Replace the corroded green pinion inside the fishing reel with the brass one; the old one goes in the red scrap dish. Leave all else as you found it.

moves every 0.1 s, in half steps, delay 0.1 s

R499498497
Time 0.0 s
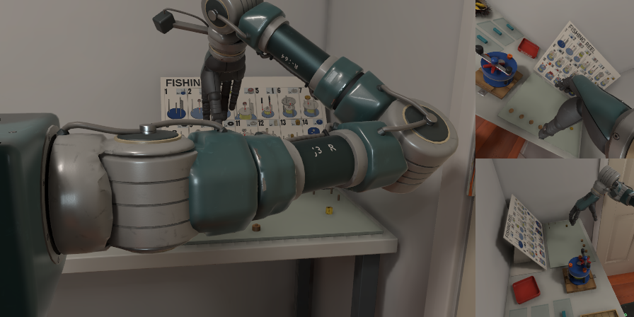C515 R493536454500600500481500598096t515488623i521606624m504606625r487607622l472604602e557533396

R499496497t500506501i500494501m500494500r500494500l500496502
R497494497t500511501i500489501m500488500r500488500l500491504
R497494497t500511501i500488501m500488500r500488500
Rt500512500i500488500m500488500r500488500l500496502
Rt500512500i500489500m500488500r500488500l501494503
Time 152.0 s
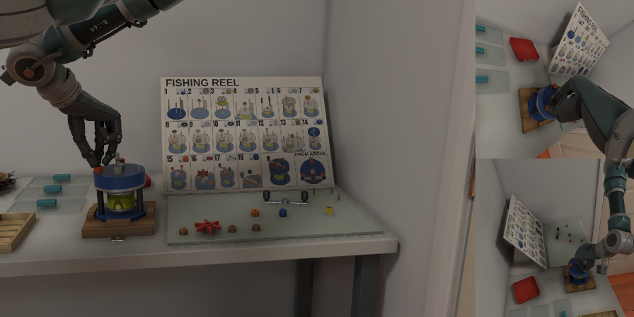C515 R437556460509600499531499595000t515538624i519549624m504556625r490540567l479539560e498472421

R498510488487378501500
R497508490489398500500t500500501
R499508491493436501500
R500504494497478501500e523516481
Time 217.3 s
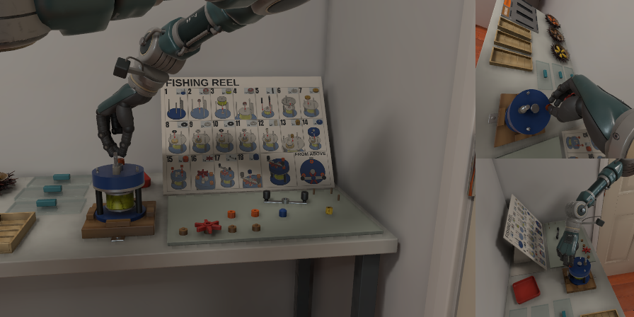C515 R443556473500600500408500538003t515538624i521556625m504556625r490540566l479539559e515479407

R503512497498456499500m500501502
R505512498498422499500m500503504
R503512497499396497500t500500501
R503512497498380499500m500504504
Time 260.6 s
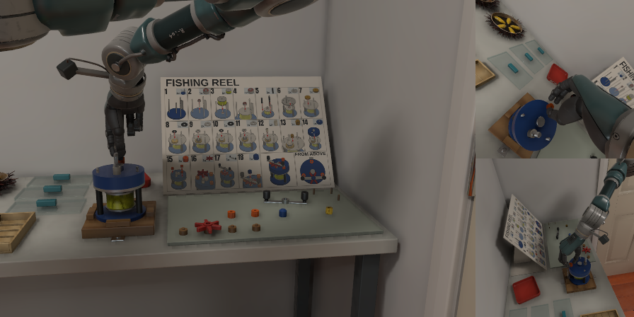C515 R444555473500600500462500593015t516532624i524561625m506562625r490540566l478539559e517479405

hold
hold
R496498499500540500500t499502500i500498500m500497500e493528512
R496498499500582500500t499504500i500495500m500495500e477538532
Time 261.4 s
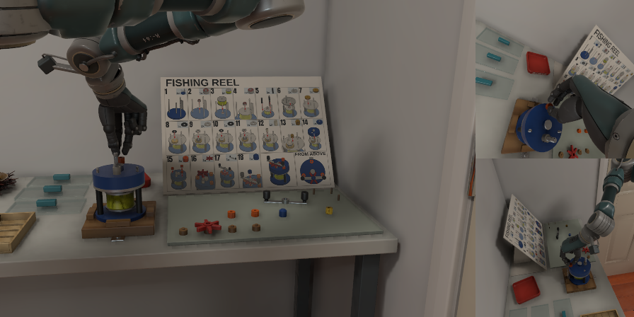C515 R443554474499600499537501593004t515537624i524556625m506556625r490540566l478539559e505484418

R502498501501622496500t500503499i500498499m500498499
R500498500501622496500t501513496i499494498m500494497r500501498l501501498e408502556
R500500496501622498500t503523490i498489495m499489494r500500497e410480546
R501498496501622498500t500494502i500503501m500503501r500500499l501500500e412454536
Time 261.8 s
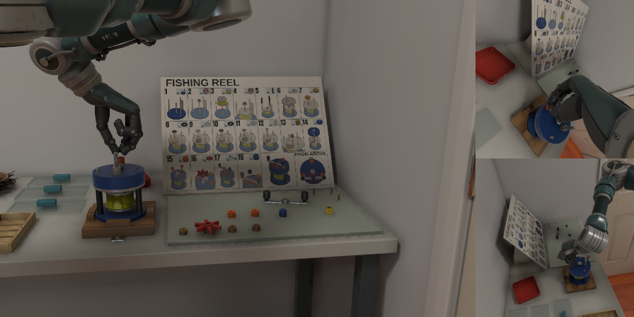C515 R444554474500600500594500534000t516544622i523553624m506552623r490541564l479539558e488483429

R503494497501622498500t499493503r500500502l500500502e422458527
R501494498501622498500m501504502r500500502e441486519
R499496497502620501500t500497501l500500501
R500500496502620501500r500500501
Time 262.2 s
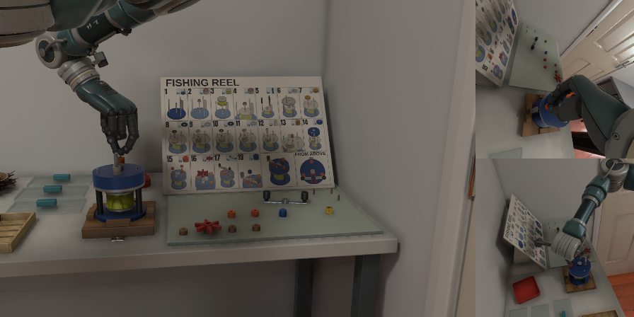C515 R444554474500600500587500451002t515538625i523556625m506556625r490540566l479540559e476479433

R500500494502620501500
R500498494500620500500
R498498495500620500500e527518492
R498500495502620501500
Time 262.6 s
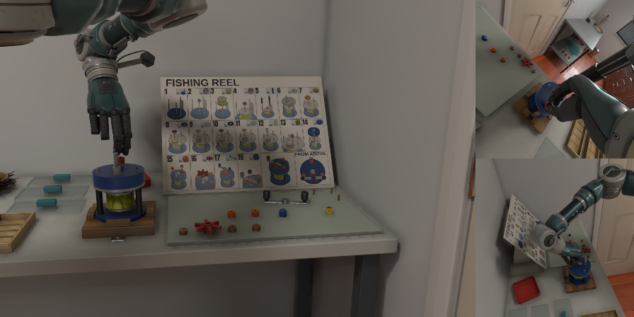C515 R444554473500600500522500402003t515538625i523556625m506556625r490540566l479539559e479484433

R498500495502620501500
R499500493502620501500
R498500495502620501500
R496498494502620501500
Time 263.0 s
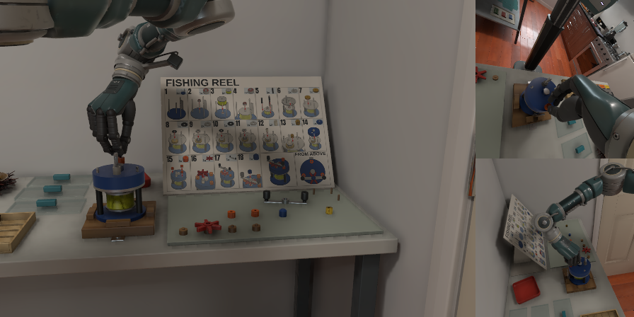C515 R444554473501600500442500419003t515537625i523556625m506556625r490540566l479539559e494485426

R495498496502620501500
R495498496502620501500
R495500496502614501500
R496500494504602501500
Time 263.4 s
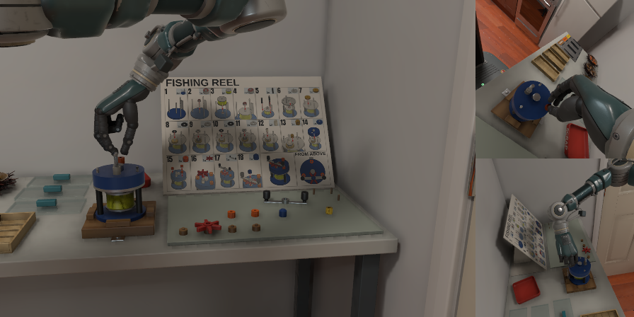C515 R444554473501600499401501490003t515537625i523556625m506556625r490540566l479539559e511484412

R495498496504586501500
R495496496502552501500
R495498496502520501500
hold
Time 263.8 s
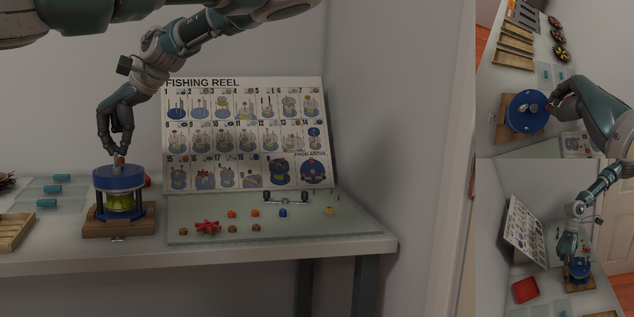C515 R443554473500600500408500538003t515537625i523556625m506556625r490540566l479539559e516480406

hold
hold
hold
hold
R500498496
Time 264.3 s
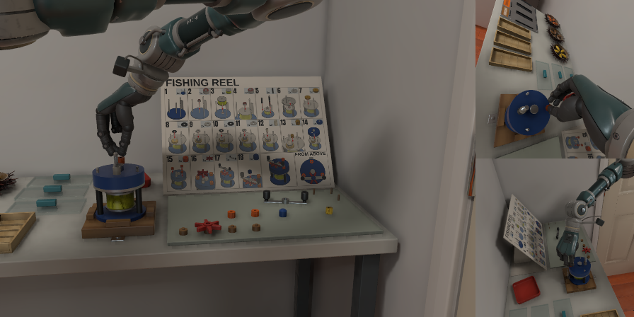C515 R443554473500600500408500538003t515537625i523556625m506556625r490540566l479539559e516480406

hold
hold
hold
Ri498501500m498500500
hold
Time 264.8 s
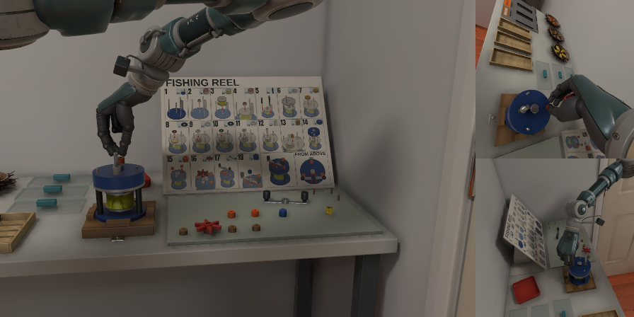C515 R444554473500600500408500538004t515537625i523556625m506556625r490540566l479539559e516480406

hold
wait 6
R501510498
R503520499498498499500
R501516498498480499500
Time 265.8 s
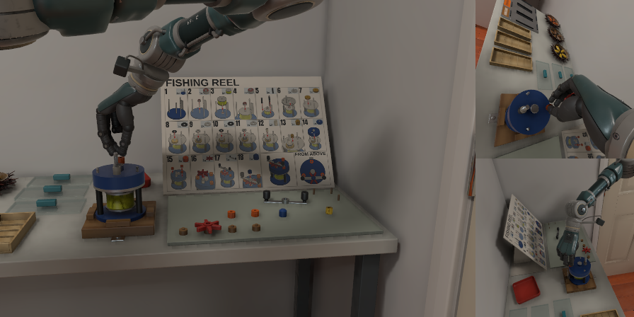C515 R444555473500600500408500538004t515538624i521557625m504555625r490540566l479539559e516481406

R501510496499456497500m500501502
R503510497499424497500t500501500m499503503
R503508497498400499500m499504504
R503510497498384499500t499501500m499505505
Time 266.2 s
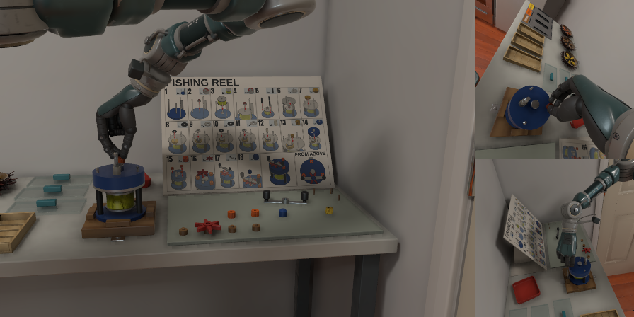C515 R444556473501600501400501502002t516538624i521557625m504553624r490540566l479539559e510485413

R501508496498376499500m499508505
R501508496498372499500m500512506e399512574
R500508496496372499500t500499500m500516506e396508566
R500508496497372497500m501519507e398502554
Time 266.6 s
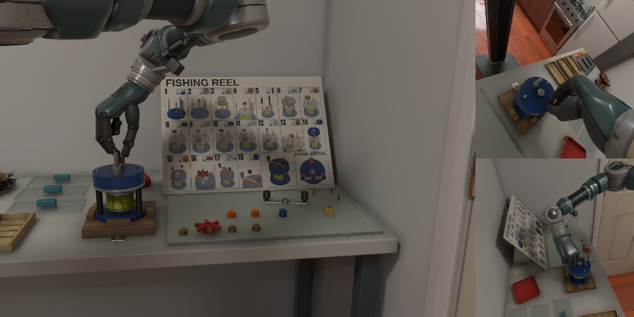C515 R445555473499600501433500426001t515539624i521557625m504552624r490540566l479539559e493487427

R500508494497372497500m501519506e410502541
R502508494497372497500m500519506e423496531
R501510496499372497500m498518505e442490522
R501510498499372497500m496517506e461482512
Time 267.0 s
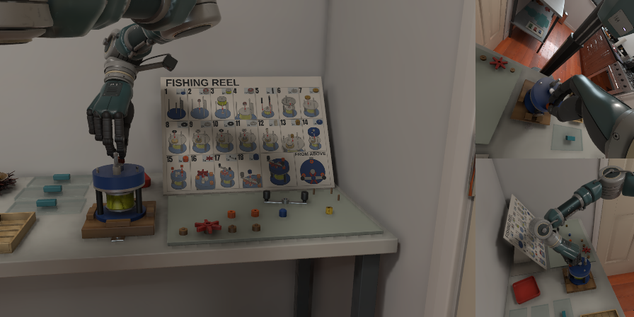C515 R444555473499600500514501401004t515538624i521557625m505557625r490540566l479539559e478485433

R501508496499372497500m495513505
R499502497499372497500m499493499
R500502496499374497500t500502500m502484495
R499500497499374497500t499503499
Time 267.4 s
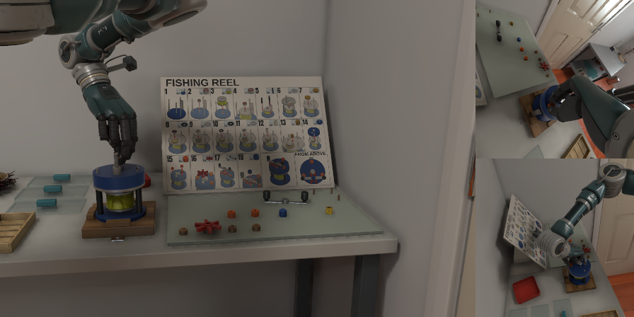C515 R444557474499600500586501449010t516536625i521557625m501565629r490540566l479539559e478480433

R499502497499374497500t499505498e535464482
R500504496499372497500t498506498m501495497
R500504496499372497500t497507498m501493496
R500504494498374499500t496507498m501494497
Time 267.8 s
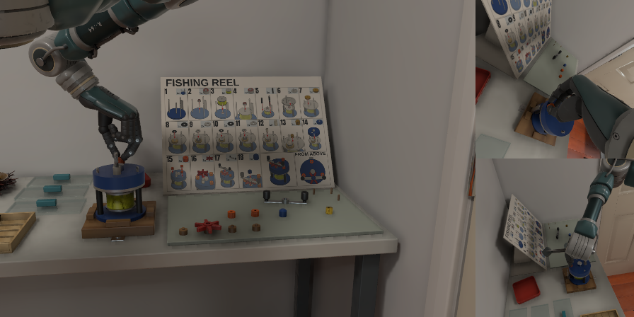C515 R444556474500600500594500534002t517538624i521557625m503554625r490540566l479539559e488473428

R499504493498374499500t496505499e598510445
R499506493498374499500t495503500
R498506495499374502500t495500500e604534423
R499506493499382502500
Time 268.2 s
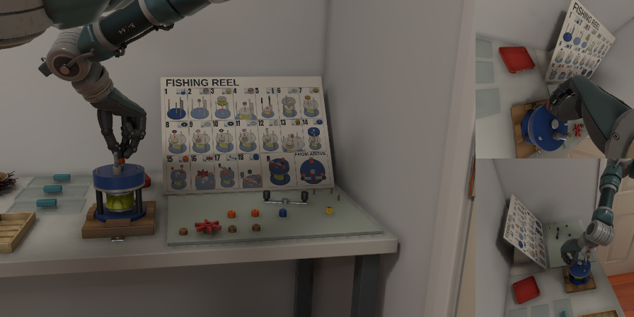C515 R444556474500600500535500594000t515541624i521557625m504553625r490540566l479539559e507475415

R500506494500392500500
R500504494500410500500
R500504496502444501500
R500502496501474503500t498496500e515510484
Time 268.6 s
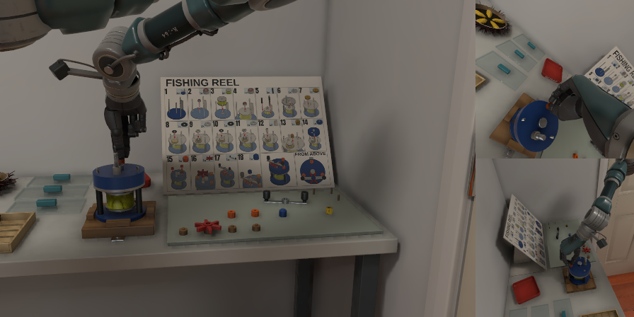C515 R444556473501600500467501594000t514542624i521557625m504553624r490540566l479539559e516477406

R500496496t498494501
R500492496t498491502e507510492
R498492495500500500500t498491502e507510494
Rt499499500e503504497
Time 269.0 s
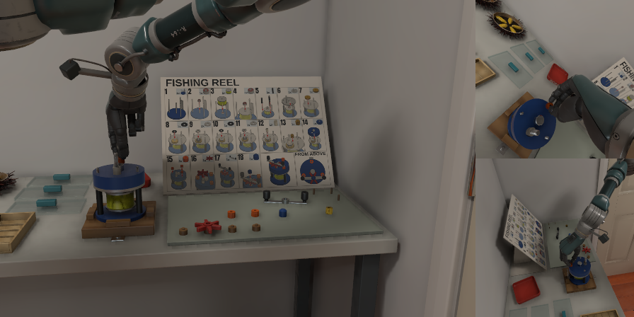C515 R444555473500600500461500592004t512534625i521557625m504549623r490540566l479539559e517479405

Rt500504499
Rt500506499
R499500497500510500500t504499500i502503500m501512503
R501500498500540500500t504495500i502506500m501514503
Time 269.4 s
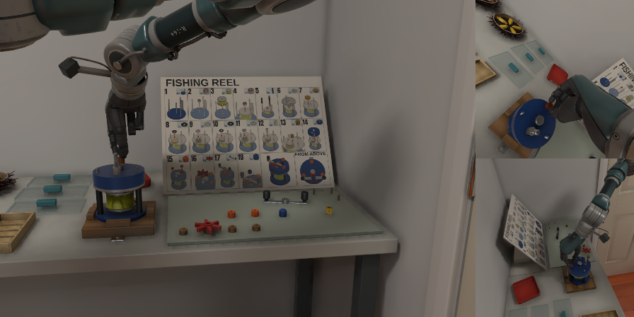C515 R444555473500600500461500592002t511537624i521557625m504549623r490540566l479539559e517478405

R501498496500570500500t503494500m502511502
R500496500501586498500
R498498499501588498500
R498500499501588498500e443494555
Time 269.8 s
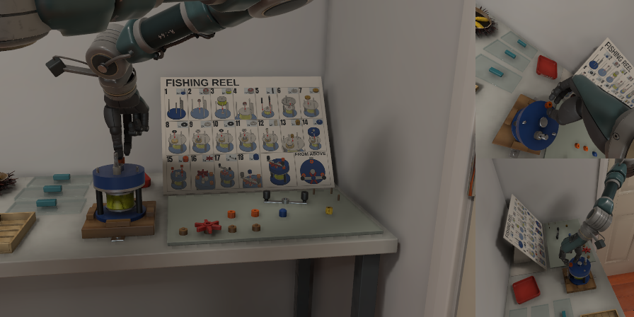C515 R445555473500600500500500600017t515531624i523563625m506562625r490540566l479539559e514479409

R499498497501578498500
R499498497501548498500
hold
hold
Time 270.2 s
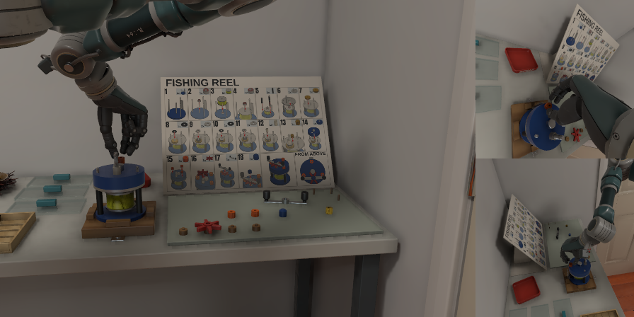C515 R444555473500600500549500587017t515531624i523563625m506563625r490540566l479539559e504479418

hold
hold
hold
hold
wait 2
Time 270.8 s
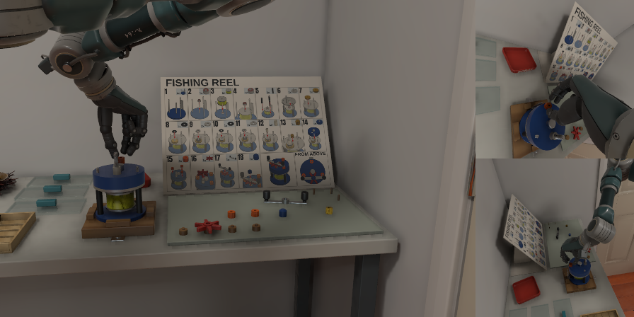C515 R445555473500600500549500587017t515531624i523563625m506563625r490540566l479539559e504479418

hold
hold
R496500499
hold
hold
R499498497
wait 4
R496506499
R495512496
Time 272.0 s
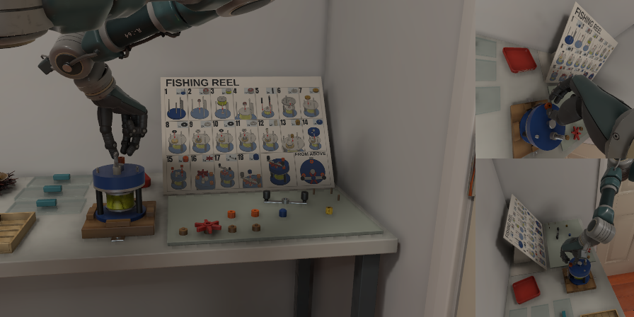C515 R445555473500600500549500587017t515531624i523563625m506563625r490540566l479539559e503479419

R495516496
R495512496
hold
hold
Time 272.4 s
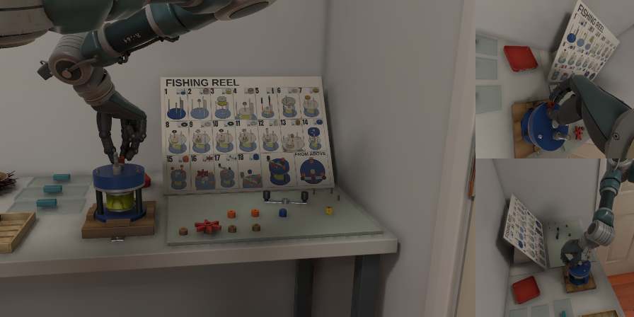C515 R444558473500600500549500587017t515531624i523563625m506563625r490540566l479539559e503480419

hold
Rt500506500i500496500m500495500
R499500497
Rt500505500i500496500m500495500
Rt500500499i500495500m500499500
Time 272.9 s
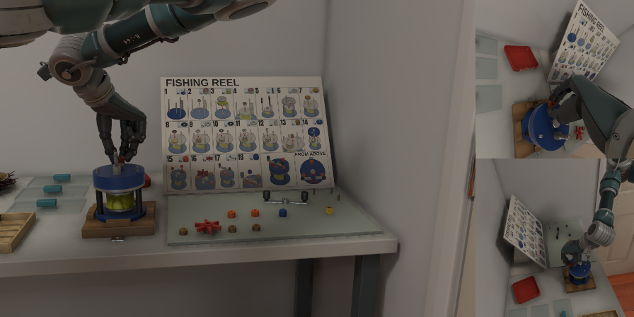C515 R444558473500600500549500587011t515534625i523560625m506559626r490540566l479539559e503480419

Rt500505499i500499500m500498499r500500499
Rt501509497i500498499m500496498r500500497l500500497
Rt500507498i500500499m500498499
Rm500498499r500500497
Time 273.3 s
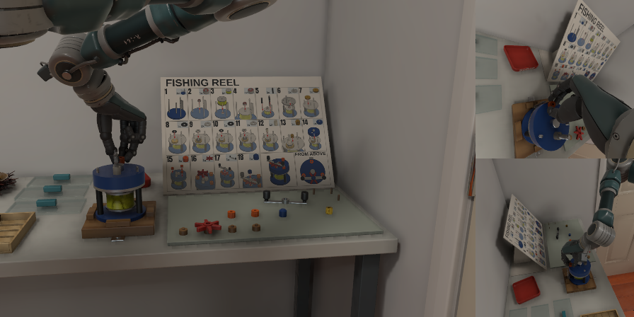C515 R444558473500600500549500587009t515536624i524560625m506559625r490540563l479539557e503480419

Rt500505499i499498500r500500497l500501498
Rm500497499
Ri499498499r500501498l500501498
Rr500501498
Rt501506498
R499500497500484500500r500501499l501500499
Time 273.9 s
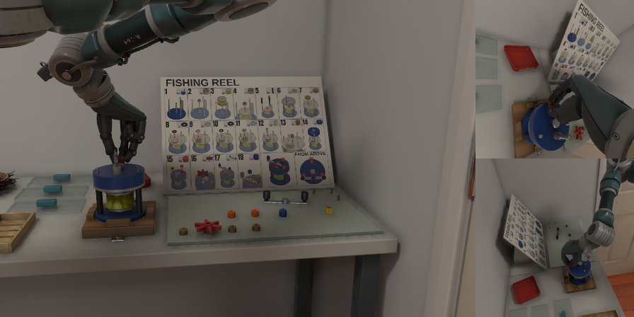C515 R444558473500600500549500587009t515535625i523559625m507558625r490541560l478541554e503480419

R499498497500456500500
R499498497500432500500r500501499
R499498497500422500500
R499496497499426502500t499506498l500500499
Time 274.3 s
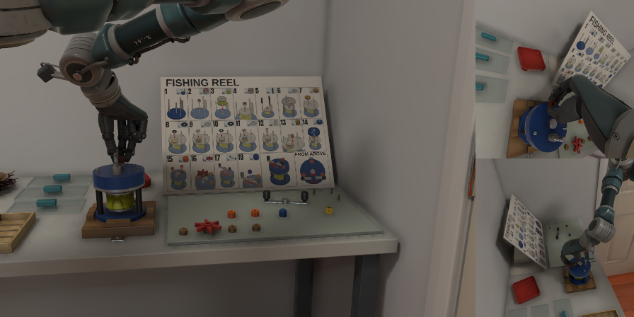C515 R444558473501600500518500598008t517536624i523560625m506558625r490542559l479541554e511480412

R496494499499436502500t497506498i500497499e537494461
R496492499502446501500i500495499r499500499
R496490499502450501500
R496492499502462501500t500506498
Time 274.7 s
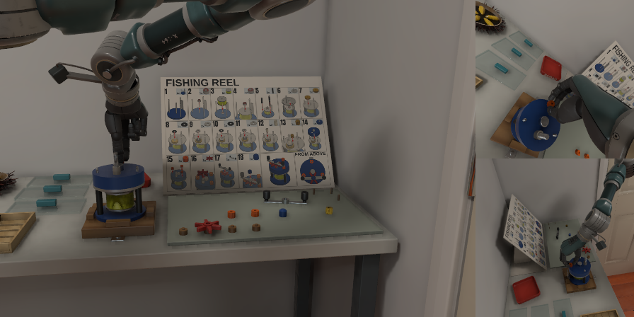C515 R444557473501600500475500597008t515536624i524560625m506557625r490542558l479541553e516479406

R496494499500480500500
R497496497500494500500
Rt501505499i499499500m500497499
hold
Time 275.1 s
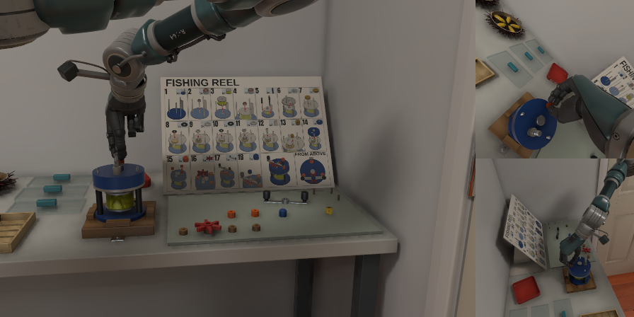C515 R444556473500600500462500593002t515540623i523556624m507557625r490542558l478541553e517479405

Rt501503500
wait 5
R500504496
hold
hold
Rt500500499m499498499
Rt500496500i501502500m499501499r500500502l500500502
Rt500492501i501504500m500504500r500498507l501499506
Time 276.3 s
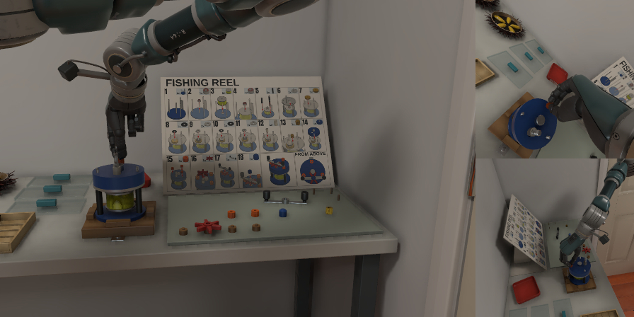C515 R444556473500600501462500593001t515541622i523557625m506557625r490542558l478541553e517479405

Rt500491502r500499505
Rt500490503i500503501m500503501r500501503l500499504
Rt500493502r500500502
Rt500498500
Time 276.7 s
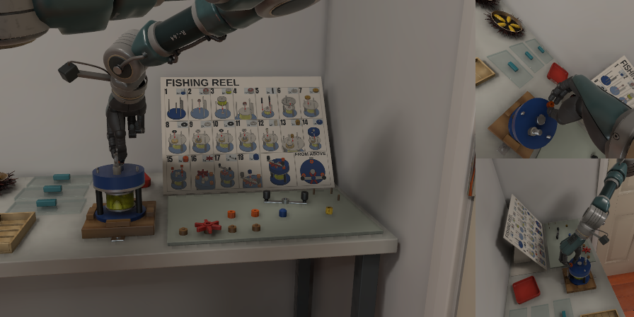C515 R444556473500600500462500593015t515531625i524561626m506561625r490541564l478539559e517479405

Rt500501500
Rr500499501
Rt500501500
R496498499
R494494500
R492490499
R494486498
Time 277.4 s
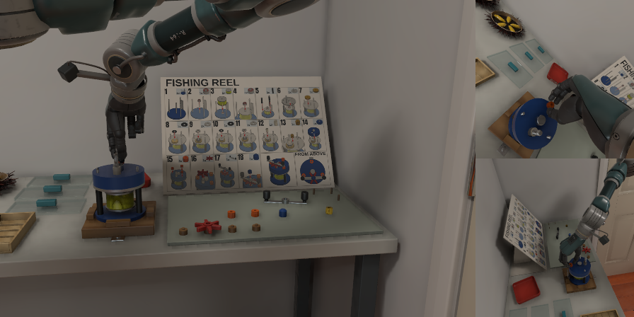C515 R444556473500600500462500593014t515532625i524562626m506561626r490540566l478539559e517479405

R497488497
hold
hold
hold
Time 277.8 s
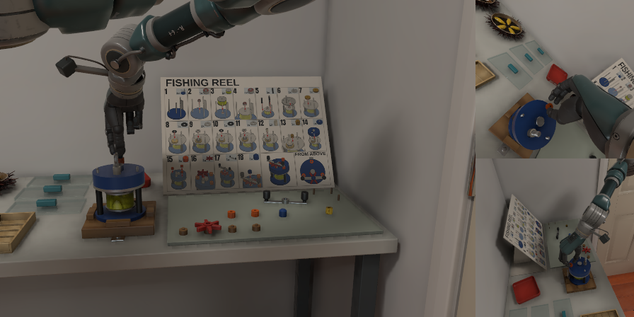C515 R444554473500600500462500593014t515532625i524562626m506561626r490540566l478539559e517478405

R497500497500540500500t500506500i500494500m500495500e494534510
R498498499500582500500t501513496i499493498m500494497r500501499e480542529
R498498499500608500500t500503500i500496500m500497500r500501500
R497496501501616498500t501510497i499494498m500495498r500500499l501500500
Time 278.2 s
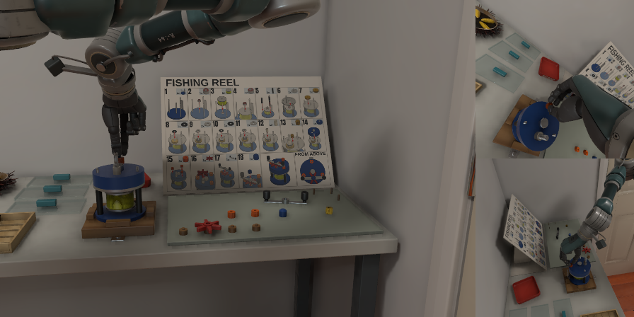C515 R444554473500600499507501600000t516541623i523556625m506556624r490540566l478539559e513484410

R497498501501620498500t499495501i501501500m500502501r500500501
R499498502501622496500t499497501m500501501e408498573
R500498500501622496500i501502501
R501498498501622496500t500499501e412492553
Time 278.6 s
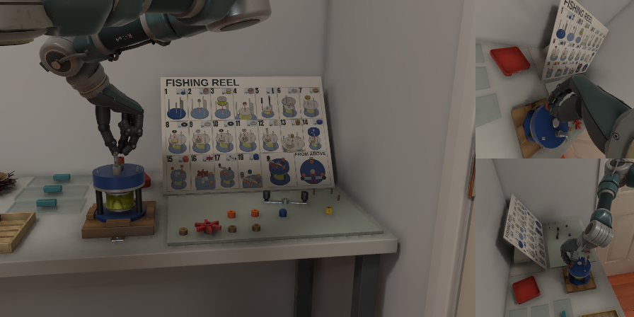C515 R444554474500600500579500562004t515538624i524556625m506557625r490540566l479539559e496484424

R501500496501622498500m500499500e411470544
R501494496501622498500e415454535
R501492498501622498500e424466528
R501496496501622498500e442492520
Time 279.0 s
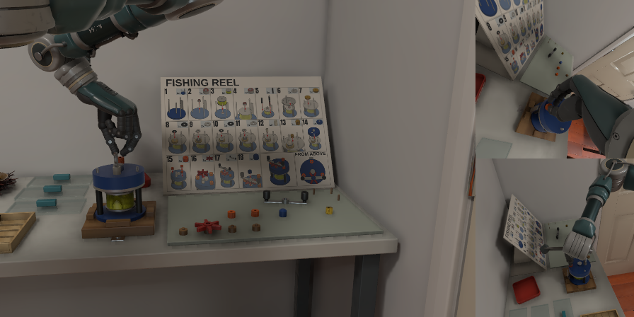C515 R444554474500600500598500482003t515538625i524556625m506556625r490540566l479539559e480478432

R501498498502620501500
R500498496502620501500
R500500496502620501500
R498500495500620500500
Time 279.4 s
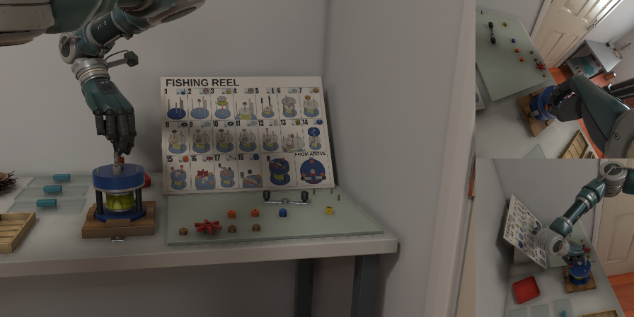C515 R444554473500600500551500414003t515538625i524556625m506556625r490540566l479539559e476482434

R499500493500620500500
R499498493502620501500
R499498493502620501500
R498498495502620501500
